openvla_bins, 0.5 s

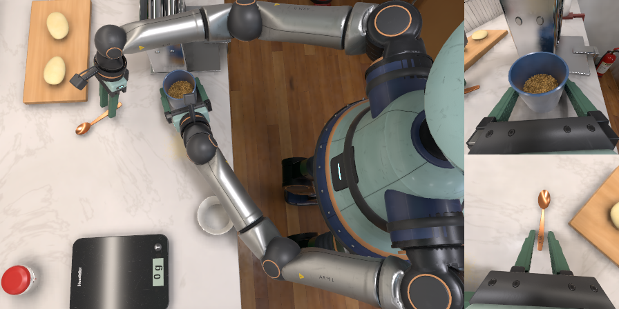R -312 -117 1006, -29 50 82, -62 -75 24, 26. L -132 -170 1017, -29 -69 66, 95 -31 9, 80. Camera 962, 1 -26 -96

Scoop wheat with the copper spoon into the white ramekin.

128 129 131 128 128 128 83 128 128 128 128 128 128 255
